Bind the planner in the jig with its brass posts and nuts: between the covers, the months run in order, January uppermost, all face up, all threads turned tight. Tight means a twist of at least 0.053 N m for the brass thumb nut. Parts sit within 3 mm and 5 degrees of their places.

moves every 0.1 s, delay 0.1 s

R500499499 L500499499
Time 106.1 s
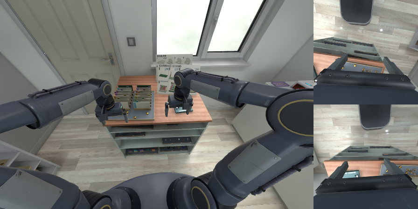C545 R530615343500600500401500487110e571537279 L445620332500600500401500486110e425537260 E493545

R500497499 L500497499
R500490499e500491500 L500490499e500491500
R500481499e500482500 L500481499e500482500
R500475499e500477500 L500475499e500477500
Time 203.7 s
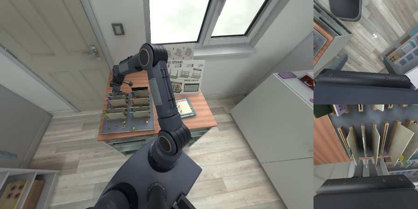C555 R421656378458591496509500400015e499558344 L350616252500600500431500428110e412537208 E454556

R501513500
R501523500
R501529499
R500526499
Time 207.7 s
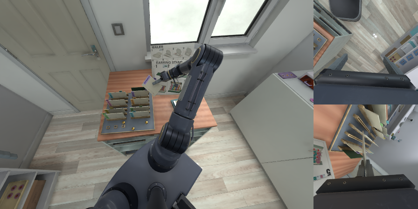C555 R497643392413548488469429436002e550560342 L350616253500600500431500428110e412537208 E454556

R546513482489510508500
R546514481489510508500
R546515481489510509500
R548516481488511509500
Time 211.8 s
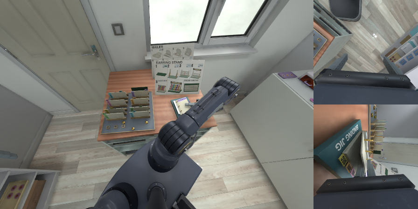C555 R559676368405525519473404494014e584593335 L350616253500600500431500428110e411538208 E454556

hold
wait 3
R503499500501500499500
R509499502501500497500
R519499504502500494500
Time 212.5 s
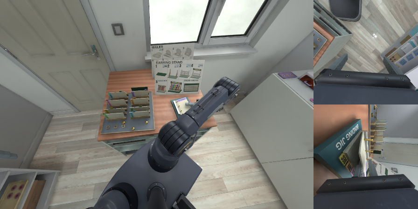C555 R560676369405526520472404493015e584593335 L350616253500600500431500428110e411538208 E454556

R530499506503500490500
R538499508503500487500
R541498509504500486500
R525496505505497487500
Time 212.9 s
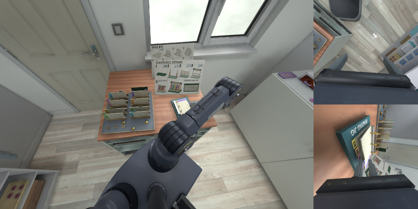C555 R573676372410539521458410489015e585592334 L350616253500600500431500428110e411538208 E454556

R500494498507493489500
R475491492509489491500
R462489488510487492500
R457488486510486493500e477464504
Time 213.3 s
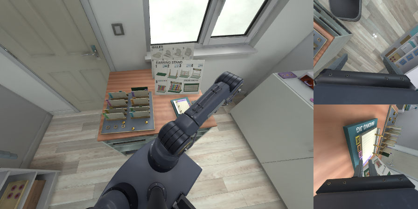C555 R571674371415550516447419474015e582585334 L350616253500600500431500428110e411538208 E454556

R455489486510485493500
R455489486510485493500
R456489486510486493500
R457489486510486493500
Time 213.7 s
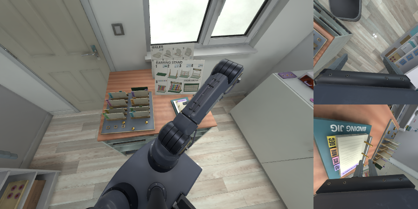C555 R552669365418557506447430452015e572570335 L350616253500600500431500428110e411538208 E454556

R456489486510485492500
R457489487510485492500
R457489487510486493500
R457488487510486493500
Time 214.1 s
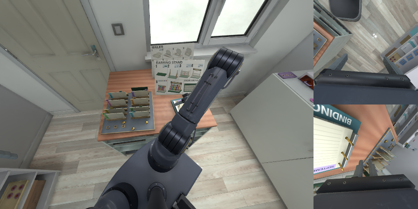C555 R534665360425566499453445431015e563557332 L350616253500600500431500428110e411538208 E454556

R458489487510486493500
R457489487510485493500
R458489487510485493500
R457489487510486493500
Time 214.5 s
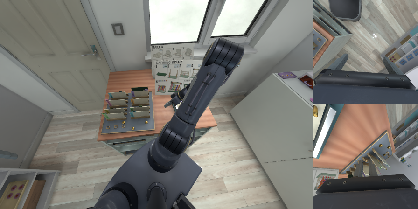C555 R515661355433574494464461415015e553547327 L350616253500600500431500428110e411538208 E454556

R458489488510486493500
R458489488510486493500
R458489488510486493500
R458489488510486493500
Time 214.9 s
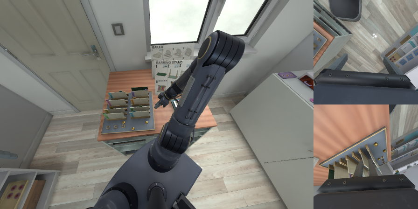C555 R497657350443582493480477405015e546540320 L350616253500600500431500428110e412537208 E454556

R457489488510485493500
R459490489510486494500
R460491490510487494500
R467495491508489495500
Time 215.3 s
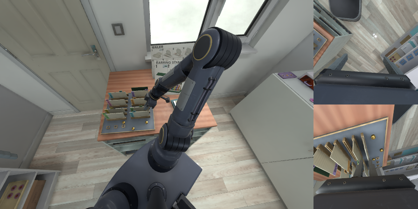C555 R479652345453588494499493400015e541537317 L350616253500600500431500428110e412537208 E454556

R476503493506492496500
R486509496503495498500
R495511498
R500509499
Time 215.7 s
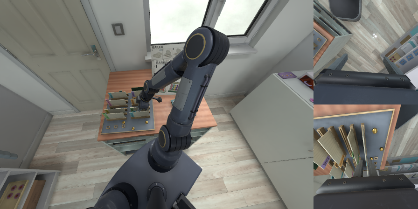C555 R471654343458591496509500400015e536538321 L350616253500600500431500428110e412537208 E454556

hold
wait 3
R501500500
hold
R501500500
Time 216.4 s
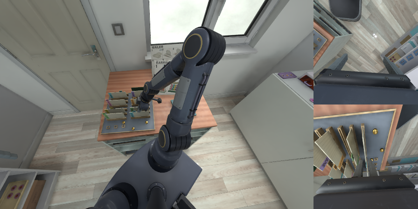C555 R470656343458591496509500400015e535539324 L350616253500600500431500428110e412537208 E454556

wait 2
R501506500
R501513500
R501523499
R501528499
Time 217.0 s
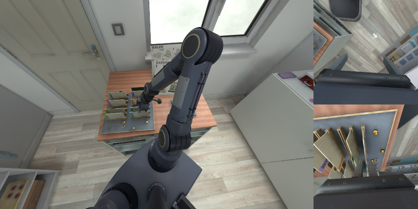C555 R470659344458591496509500400015e534541327 L350616253500600500431500428110e412537208 E454556

R501525499
R501518500
R501508500
R501502499
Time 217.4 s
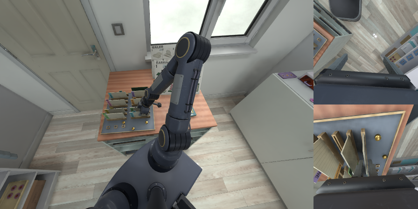C555 R470669343458591496509500400015e532548336 L350616253500600500431500428110e412537208 E454556

hold
hold
R501499500500500500484
hold
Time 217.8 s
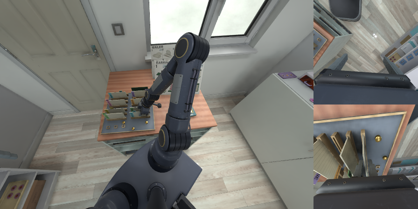C555 R470670343458591496509500400015e532548337 L350616253500600500431500428110e412537208 E454556

hold
hold
R500500499
hold
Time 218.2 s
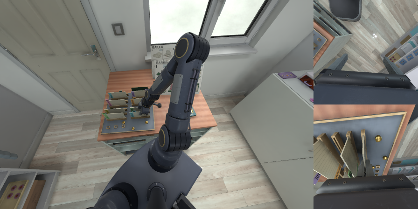C555 R471670343458591496509500400002e532548337 L350616253500600500431500428110e412537208 E454556

hold
hold
R501494499
R501486499
R501474499
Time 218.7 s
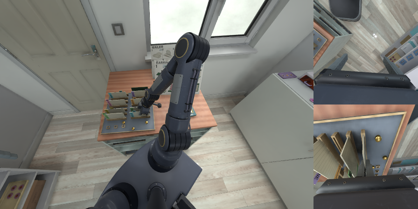C555 R471669343458591496509500400002e532547336 L350616253500600500431500428110e412537208 E454556

R503466499499501500500
R511470499496504502500
R519481498493507505500
R526493498490509508500
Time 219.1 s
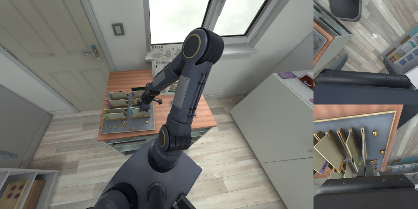C555 R472658343457590495507498400002e537540325 L350616253500600500431500428110e412537208 E454556

R529501498488510509500
R531503498487511509500
R532503498488512509500
R532503498488512509500
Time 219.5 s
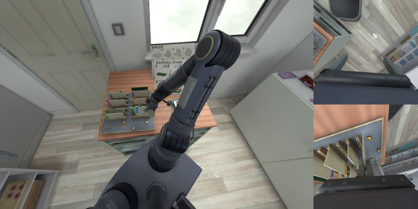C555 R484657343445583488493481402002e545541322 L350616253500600500431500428110e412538208 E454556

R532503498487512509500
R532503498488511509500
R532503498488511509500
R531503499488511509500
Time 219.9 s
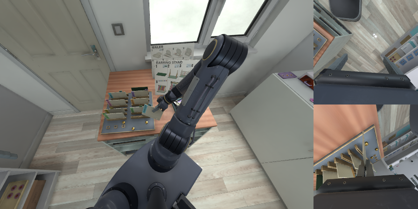C555 R497658342433572485481463409002e552544323 L350616253500600500431500428110e412537208 E454556

R532503501487511509500
R532503503487511509500
R531503504488511508500
R530503507488511508500
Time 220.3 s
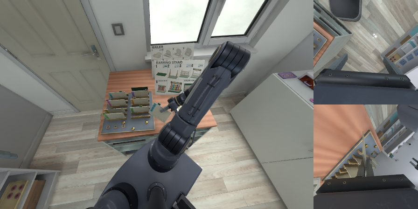C555 R510659343421559485473443422002e560551326 L350616253500600500431500428110e411538208 E454556

R531502509488511509500
R532502512487512509500
R531502513487512509500
R531503515488512509500
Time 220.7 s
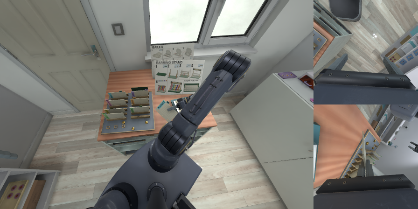C555 R523660347412547489469427439002e568559329 L350616253500600500431500428110e411538208 E454556

R531503517488512509500
R531502518488511509500
R531502517487511509500
R531502517488512509500
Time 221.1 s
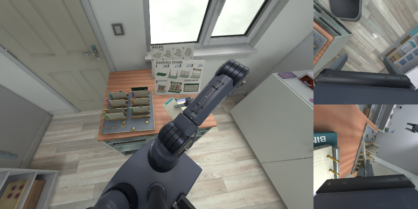C555 R536662354406533497471414459002e576570331 L350616253500600500431500428110e411538208 E454556

R531502517488512509500
R531502518488512509500
R530503518488512509500
R527504516490510508500
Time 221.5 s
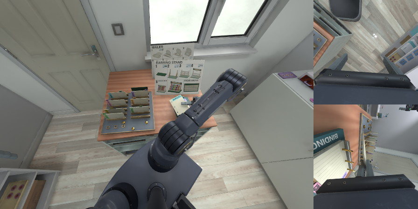C555 R550663362403521508478405480002e582581332 L350616253500600500431500428110e411538208 E454556

R524506513491509507500
R516509508494506504500
R507510503497503502500
R502509501
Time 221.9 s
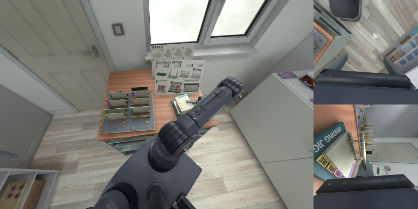C555 R559665368403514518485401495002e586590332 L350616253500600500431500428110e411538208 E454556

R500507500
hold
hold
R500499499
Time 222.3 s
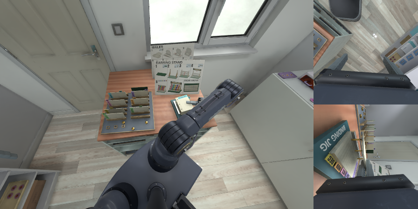C555 R560669369403513519486401497002e587594332 L350616253500600500431500428110e411538208 E454556

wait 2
R500501499
R500504499
R500507498
R500508498
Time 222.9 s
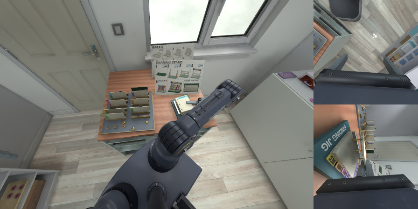C555 R560670369403513519486401497002e587595332 L350616253500600500431500428110e411538208 E454556

R499509499501500495500
R499510499502500491500
R499508499503500491500
R499506498502500493500
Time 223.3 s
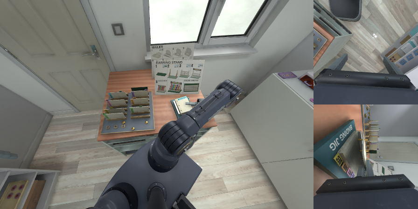C555 R560673369403517519482402496002e587595333 L350616253500600500431500428110e411538208 E454556

R500503499501500495500
R500500499
hold
hold
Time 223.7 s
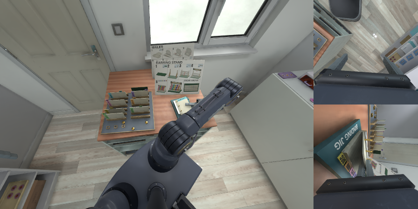C555 R560676368405526519473404493002e586592333 L350616253500600500431500428110e411538208 E454556

hold
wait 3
R499499499
hold
hold
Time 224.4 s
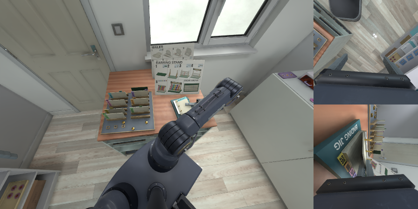C555 R559676368405525519473404493002e586592333 L350616253500600500431500428110e411538208 E454556

hold
R500499499500500500513
hold
hold
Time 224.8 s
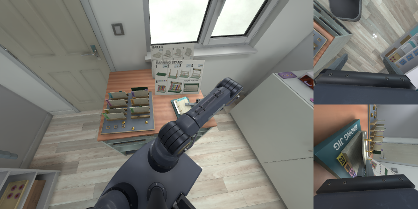C555 R559676368405525519473404493002e586592333 L350616253500600500431500428110e411538208 E454556

hold
hold
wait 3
R504499499501500499500
R509499501501500497500
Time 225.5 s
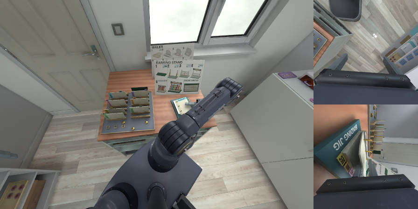C555 R559676368405525519473404493015e586592333 L350616253500600500431500428110e411538208 E454556

R520499504502500494500
R532499507503500490500
R539499508504500487500
R539498508504500486500
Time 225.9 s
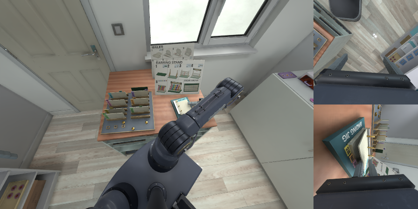C555 R565676370407531520467406491015e586592332 L350616253500600500431500428110e411538208 E454556

R520497502505497487500
R491494493506494490500
R466492485508491492500
R453491480509489493500
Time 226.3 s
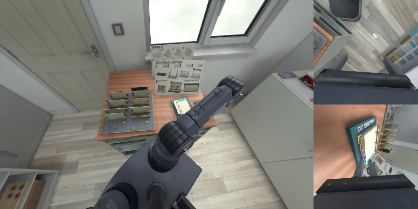C555 R575675371414548519449416482015e584586332 L350616253500600500431500428110e411538208 E454556

R449491479508488494500
R447491479508487494500
R448491479509487494500
R448491478509487494500
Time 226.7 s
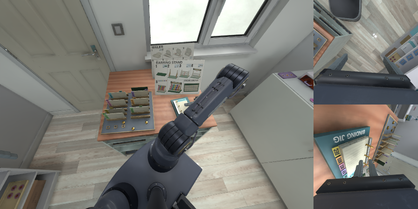C555 R555671363416554512446424464015e577571331 L350616253500600500431500428110e411538208 E454556

R449491478508488494500
R450491479508488494500
R450491480508488494500
R449491480508488494500
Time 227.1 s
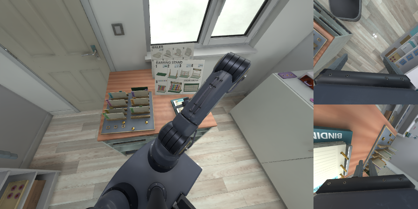C555 R533668355420560504448435445015e568559329 L350616253500600500431500428110e411538208 E454556

R449491481508488494500
R448491482509487494500
R450491485509487494500
R449491487508488494500
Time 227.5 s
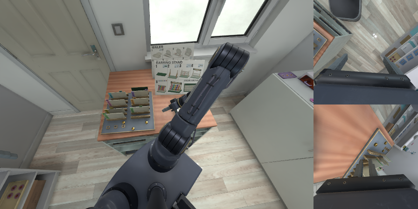C555 R511665347426567498454447429015e559550326 L350616253500600500431500428110e411538208 E454556

R448491489508488494500
R448491491509488494500
R447490493509487494500
R447490495509488494500
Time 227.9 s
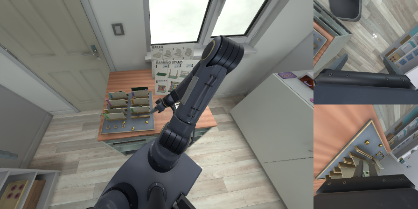C555 R489661343433574494464461415015e551545326 L350616253500600500431500428110e411538208 E454556

R447490497509488494500
R446490497509487494500
R446489497509487494500e465497509
R447490496509488495500e462497506
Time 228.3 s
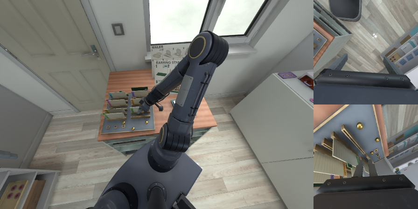C555 R467658341442581493478475406015e539544329 L350616253500600500431500428110e412537208 E454556

R446489496509488495500e456496503
R448490496508488494500e451495498
R448490497509488494500e449496493
R449492497509488494500
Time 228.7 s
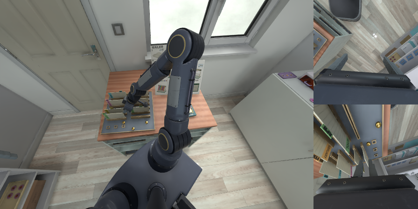C555 R445654340450586493493488401015e521542330 L350616253500600500431500428110e412537208 E454556

R457496497507490495500
R469503497505493496500
R482509498503496498500
R493511499502498500500
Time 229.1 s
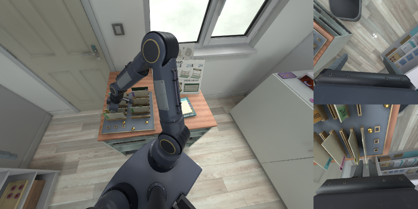C555 R428652339457590495507498400015e503542327 L350616253500600500431500428110e412537208 E454556

R499509500
hold
hold
hold
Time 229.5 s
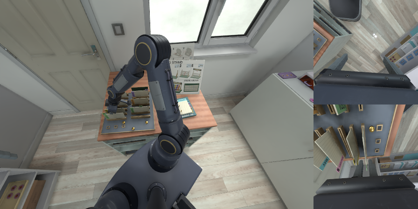C555 R424656339458591497509501400015e499544328 L350616252500600500431500428110e412537208 E454556

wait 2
R502500500
hold
R502499500
hold
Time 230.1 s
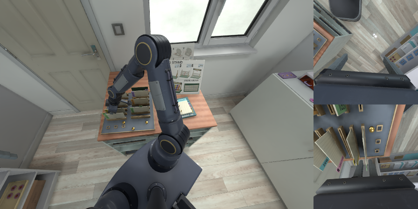C555 R424656339458591497509500400015e499544328 L350616253500600500431500428110e412537208 E454556

R501499500
R501500500
R501506500
R501513500
R501523500
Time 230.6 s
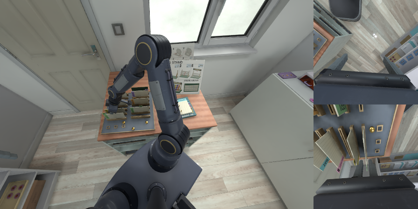C555 R424656339458591497509501400015e499545329 L350616253500600500431500428110e412537208 E454556

R501529499
R501525499
R500517499
R501509500500500500500
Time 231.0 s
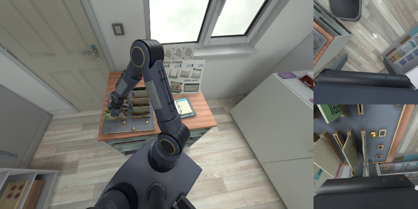C555 R425668339458591496509500400015e494550333 L350616253500600500431500428110e412537208 E454556

R501502500
hold
hold
R501500500500500500484
hold
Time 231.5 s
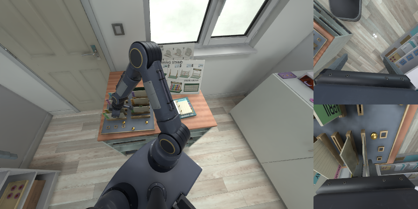C555 R424670339458591496509500400015e493552334 L350616252500600500431500428110e412537208 E454556

hold
R501499499
hold
hold
